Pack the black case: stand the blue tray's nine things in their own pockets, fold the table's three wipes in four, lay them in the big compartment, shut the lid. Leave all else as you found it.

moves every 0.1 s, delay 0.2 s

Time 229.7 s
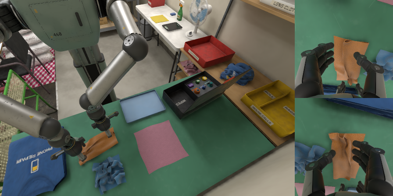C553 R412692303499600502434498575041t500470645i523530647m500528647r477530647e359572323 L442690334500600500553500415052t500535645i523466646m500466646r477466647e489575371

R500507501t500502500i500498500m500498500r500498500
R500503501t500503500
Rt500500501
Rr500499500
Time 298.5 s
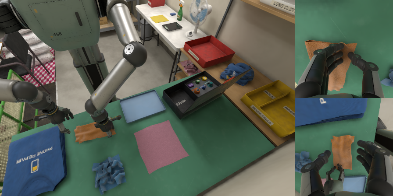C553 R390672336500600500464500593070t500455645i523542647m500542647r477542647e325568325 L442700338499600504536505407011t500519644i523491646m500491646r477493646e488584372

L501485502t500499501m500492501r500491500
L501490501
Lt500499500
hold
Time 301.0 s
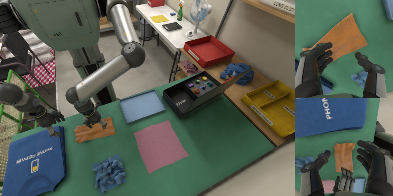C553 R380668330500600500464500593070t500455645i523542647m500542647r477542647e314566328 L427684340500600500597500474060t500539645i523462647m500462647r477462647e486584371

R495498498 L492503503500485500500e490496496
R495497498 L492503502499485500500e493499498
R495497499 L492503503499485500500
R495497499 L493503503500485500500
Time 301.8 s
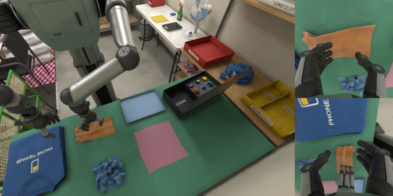C553 R376667327500600500464500593070t500455645i523542647m500542647r477542647e310565330 L420687341499600500598501518060t500539645i523462647m500462647r477462647e481587371

R497498500 L495502502499491500500
R498498500 L497501502500494500500
hold
hold
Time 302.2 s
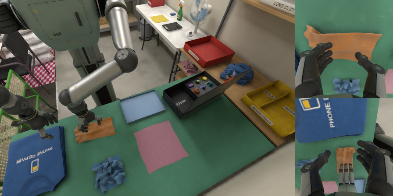C553 R374666326500600500464500593070t500455645i523542647m500542647r477542647e308564331 L417689342499600499594501535060t500539645i523462647m500462647r477462647e479590371

hold
hold
L500503501
L500507501
L500512501500500501500
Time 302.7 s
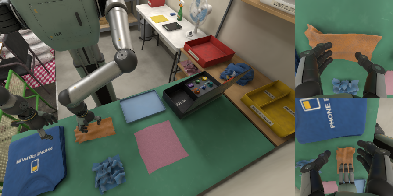C553 R374666326500600500464500593070t500455645i523542647m500542647r477542647e308564331 L417689342499600500593501538060t500539645i523462647m500462647r477462647e478590371

L500515501
L501516501
L501515501
L500512501
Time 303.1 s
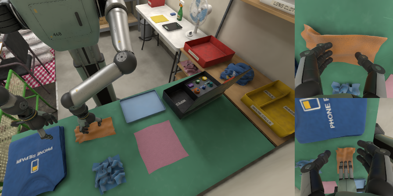C553 R373666326500600500464500593070t500455645i523542647m500542647r477542647e308564331 L417694341499600500593501538060t500539645i523462647m500462647r477462647e477593372

L500507501
L500503501
hold
hold
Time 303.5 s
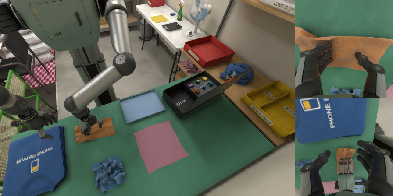C553 R374666326500600500464500593070t500455645i523542647m500542647r477542647e308564331 L417700341499600500593501538060t500539645i523462647m500462647r477462647e476596373

hold
L501501501
hold
L501502501i500499500
Li500498500
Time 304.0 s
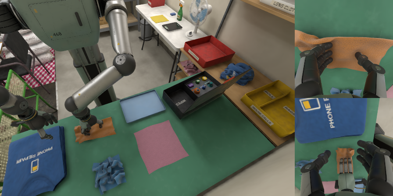C553 R374666326500600500464500593070t500455645i523542647m500542647r477542647e308564331 L417700341498600500593502538060t500539645i523463647m500462647r477462647e476596373

L500501501
L500501501
L500502501m500500499
Li500498500
Lt500501500
L501502502i500497500
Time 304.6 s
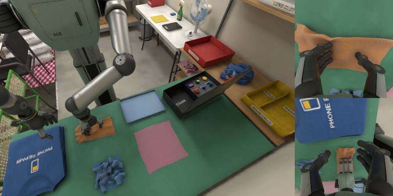C553 R374666326500600500464500593070t500455645i523542647m500542647r477542647e308564331 L417701341498600500593502538060t500539645i523463646m500462646r477463646e476597373

Lr500499500
hold
Lr500498501
Li500497501
Lt500499500i500499501m500501501r500501501
Lt500495500i500504501m500505501r500505500
L500503501i500505500
L501503501500500500500t500495500i500505500m500505500r500505500
Lt500495500i500505500m500505500r500505500
L502502502t500495500i500505500m500505500r500505500
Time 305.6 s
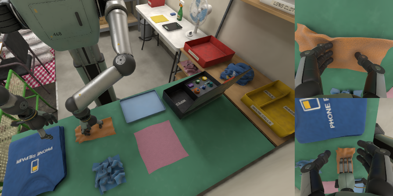C553 R374666326500600500464500593070t500455645i523542647m500542647r477542647e308564331 L416701341498600499593502538056t500538645i523465646m500464647r477465647e476597373

Lt500495500m500505500r500505500
L502503502t500495500i500505500m500506500r500505500
Lt500494500i500505500m500506500r500505500
Lt500499500r500505500
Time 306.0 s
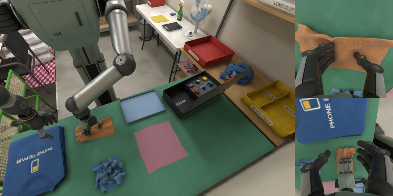C553 R374666326500600500464500593070t500455645i523542647m500542647r477542647e308564331 L416701341497600499593503538050t500535645i523468646m500468647r477468647e476597373

Li500505500m500506500r500505500
L502502502i500505500m500506499r500506499
Li500505500m500506499
L502503502i500505500m500506500r500506500
Li500505500m500505500
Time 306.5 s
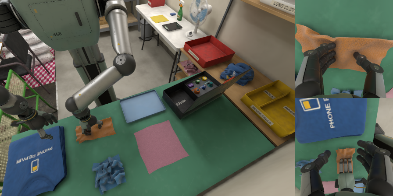C553 R373666326500600500464500593070t500455645i523542647m500542647r477542647e308564331 L416701341498600499593503538044t500535645i523472647m500473647r477473647e476597373

Lm500505500r500504500
Li500505500m500506500r500505500
Li500505500m500506500r500505500
Li500505500m500506500r500505500
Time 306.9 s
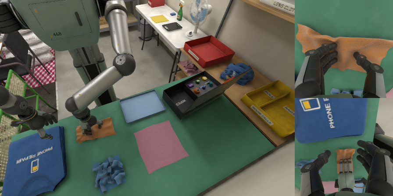C553 R373666326500600500464500593070t500455645i523542647m500542647r477542647e308564331 L416701341497600499593503538041t500535645i523474647m500477647r477476647e476597373

Li500505500m500506500r500505500
Li500506500m500506500r500505500
Lm500507500r500505500
Li500506500r500506500
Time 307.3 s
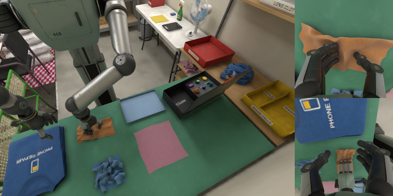C553 R373666326500600500464500593070t500455645i523542647m500542647r477542647e308564331 L416701341497600499593503538037t500535645i523477647m500481647r477481647e476597373

Li500506500m500502499r500506500
Li500506500r500506500
Li500507499m500501499r500506499
Li500502500r500506500
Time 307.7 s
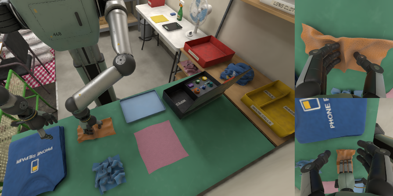C553 R373666326500600500464500593070t500455645i523542647m500542647r477542647e308564331 L416701341497600499593503538034t500535645i523481647m500484648r477486647e476597373

Li500502499r500506500
Lr500505500
Lr500506499
Lt500495499i500503499m500502499r500503498
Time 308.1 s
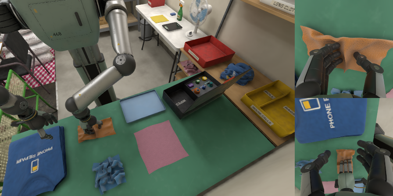C553 R373666326500600500464500593070t500455645i523542647m500542647r477542647e308564331 L416701341497600499593503538033t500535645i523482647m500485647r477492647e476597373

Lt500489497i500506498m500505498r500505497
L503502503t500484496i500509498m500507498r500506497
L502502502i500508498
L501502502t500489498i500507499m500505499r500505499
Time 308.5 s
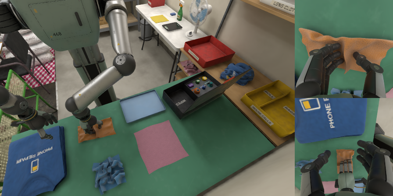C553 R374666326500600500464500593070t500455645i523542647m500542647r477542647e308564331 L417701341498600499593502538026t500531644i523484646m500487645r477496645e476597373

Lt500493498i500507498m500505499r500505499
L502502502t500495499i500507499m500505499r500505499
Lt500496500i500507499m500505500r500505500
L503503502t500496500i500507499r500504500
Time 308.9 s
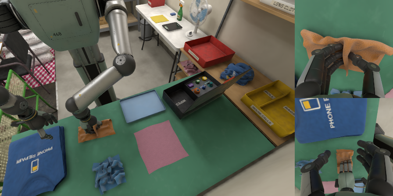C553 R373666326500600500464500593070t500455645i523542647m500542647r477542647e308564331 L416701341498600499593502538009t500519642i523489645m500493644r477501644e476597373

Lt500496500i500508499m500504500
Lt500495499i500508499m500504499r500503499
Lt500494498i500508498m500504499
Lt500494498i500509498m500505499
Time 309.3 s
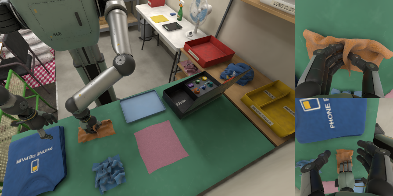C553 R373666326500600500464500593070t500455645i523542647m500542647r477542647e308564331 L416701341497600500593503538003t500517642i523492645m500496645r477505644e476597373

hold
L504503503
Lt500494498m500505498
L504503503
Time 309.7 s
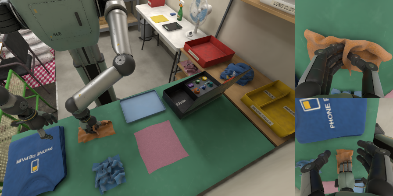C553 R373666326500600500464500593070t500455645i523542647m500542647r477542647e308564331 L416701341497600500592503538002t500516642i523494645m500497645r477505644e476597373

Li500506498
hold
hold
Lm500506498
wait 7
Lt500495499i500504499m500504499r500499500
Lt500500501i500496500m500495500r500489502
Lt500506502i500486501m500485501r500479502
Lt500509502i500484501m500481501r500475502
L502503502t500511503i500482502m500481502r500477502
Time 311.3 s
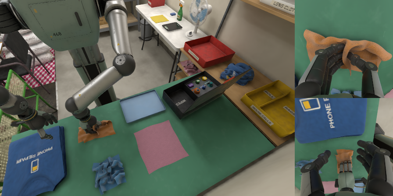C553 R373666326500600500464500593070t500455645i523542647m500542647r477542647e308564331 L416701341497600499593503538003t500516643i523493645m500495645r477501645e476597373

Lt500511503i500484502m500483502r500479502
Lt500511503i500485502m500486502r500483502
Lt500511503i500488502m500489502r500487501
Lt500511502i500490502m500492501r500490501
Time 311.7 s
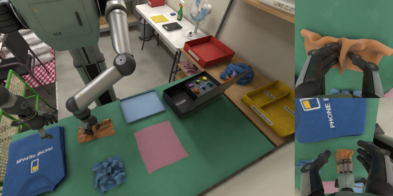C553 R374666326500600500464500593070t500455645i523542647m500542647r477542647e308564331 L417701341498600499593502538024t500520644i523479645m500478646r477479646e476597373

L502503502t500511502m500494501r500494501
L502502502t500502501i500497501m500498501r500498501
Lt500495499i500502500m500503500r500504500
L501502502t500489497i500505499m500507499r500507499
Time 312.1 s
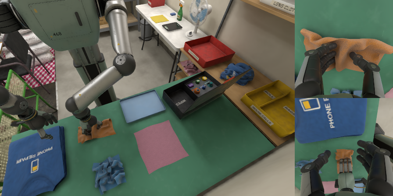C553 R373666326500600500464500593070t500455645i523542647m500542647r477542647e308564331 L417701341498600499593502538035t500524644i523474646m500472646r477470646e476597373

Lt500486496i500507499m500508499r500509499
Lt500490497i500505499r500507499
Lt500495499
Lt500500501i500502500
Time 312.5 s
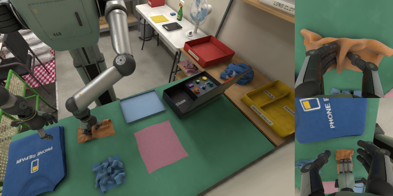C553 R373666326500600500464500593070t500455645i523542647m500542647r477542647e308564331 L416701341497600499593503538018t500513642i523479645m500478646r477477646e476597373

Lt500502502i500501501m500501500r500501500
Lt500503502i500500501r500500501
Lt500504502i500499501m500500501r500499501
Lt500511502i500494501m500494501r500494501
Lt500521502i500486501m500486501r500487501
Lt500525501i500482501m500482501r500483501
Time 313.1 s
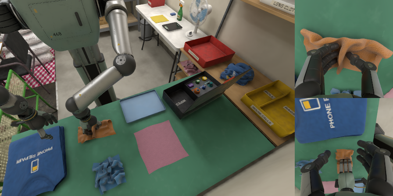C553 R374666326500600500464500593070t500455645i523542647m500542647r477542647e308564331 L417701341497600499593503538019t500515644i523479646m500478646r477477646e476597373

Lt500524500i500482500m500483500r500484500
Lt500521499i500484500m500485500r500486500
Lt500518499i500487499m500489499r500490499
Lt500514499i500489500m500491500r500492500
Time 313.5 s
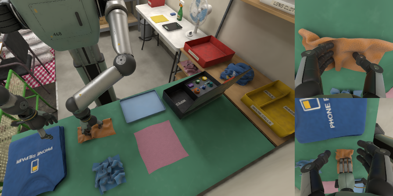C553 R374666326500600500464500593070t500455645i523542647m500542647r477542647e308564331 L417701341498600499593502538058t500538645i523464646m500462646r477462646e476597373

Lm500494500
Lt500508500i500494501m500495500r500495500
Lt500497501i500501501m500502500r500502500
Lt500488500i500505500m500507500r500506500
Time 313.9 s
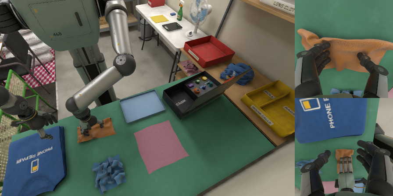C553 R373666326500600500464500593070t500455645i523542647m500542647r477542647e308564331 L417701341498600499593502538073t500546644i523458646m500455646r477457646e476597373

Lt500481499i500508500m500510500r500509500
Lt500482499i500509500m500509500r500509500
Li500508500m500507500r500507500
L501502502t500493500i500507500m500506500r500506500
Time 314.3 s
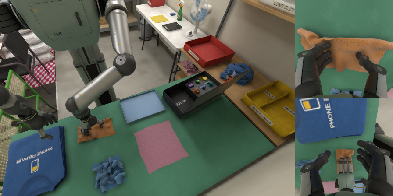C553 R374666326500600500464500593070t500455645i523542647m500542647r477542647e308564331 L417701341498600500593502538060t500538644i523461646m500461646r477461646e476597373

Lt500497500i500506500m500505500r500505500
Lt500500501
hold
Li500503500r500503500
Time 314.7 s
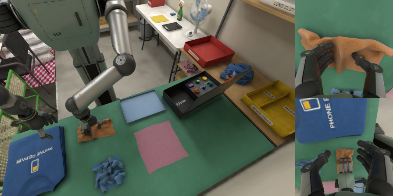C553 R374666326500600500464500593070t500455645i523542647m500542647r477542647e308564331 L417701341498600499593503538046t500530644i523467646m500466646r477467646e476597373

Lm500502500
Lt500503501i500500501m500500501r500500501
L503502503t500513502i500490501m500491501r500490501
L504502503t500524502i500480501m500481501r500480501
L504503503t500527501i500477500m500478500r500477500
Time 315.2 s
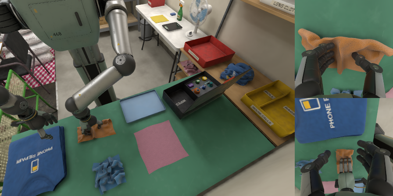C553 R373666326500600500464500593070t500455645i523542647m500542647r477542647e308564331 L416701341498600499593502538046t500530644i523468646m500467647r477468647e476597373

L504503503t500527499i500478499m500480499r500479499
L505504503t500525497i500483498m500490498r500486498
L505503503t500523496i500486498r500495499
L507503503t500521496m500500499r500500499
